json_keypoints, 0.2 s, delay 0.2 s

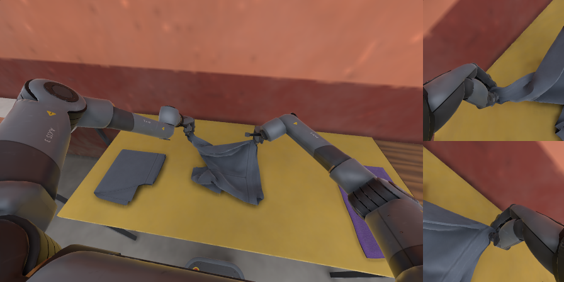R 691 -138 343, 0 -1 -100, 100 1 0, 0, tips 18 46 120, 25 59 124, 6 57 124, -13 53 121. L 688 215 358, 0 0 -100, -97 24 0, 0, tips 17 -43 122, 24 -58 125, 6 -56 124, -13 -51 121. Base. Head 9 49. Camera 128 12 962, 65 10 -75, 15 -99 0
{"right": {"points": [690.6, -136.9, 462.8, 680.5, -138.2, 342.9, 700.5, -137.9, 342.8], "thumb": [17.8, 45.8, 120.3], "index": [24.6, 58.9, 124.5], "middle": [5.6, 57.3, 124.1], "ring": [-13.1, 52.6, 121.0]}, "left": {"points": [688.4, 215.5, 477.7, 678.1, 217.5, 357.8, 697.5, 212.6, 357.7], "thumb": [16.5, -43.3, 121.6], "index": [24.5, -58.0, 125.2], "middle": [5.6, -55.9, 123.9], "ring": [-12.9, -50.9, 121.1]}, "base": [0.0, 0.0, 0.000], "head": [0.151, 0.850]}

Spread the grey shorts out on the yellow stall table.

{"right": {"points": [712.5, -138.4, 453.2, 702.9, -139.6, 333.2, 722.9, -139.4, 333.3], "thumb": [20.7, 64.2, 111.2], "index": [23.6, 41.8, 117.3], "middle": [5.6, 49.0, 120.2], "ring": [-13.2, 52.5, 121.0]}, "left": {"points": [704.0, 213.7, 465.5, 693.7, 215.7, 345.6, 713.0, 210.7, 345.5], "thumb": [20.3, -65.8, 110.4], "index": [22.6, -38.5, 116.6], "middle": [5.6, -48.3, 120.2], "ring": [-13.0, -50.8, 121.0]}, "head": [0.153, 0.849]}
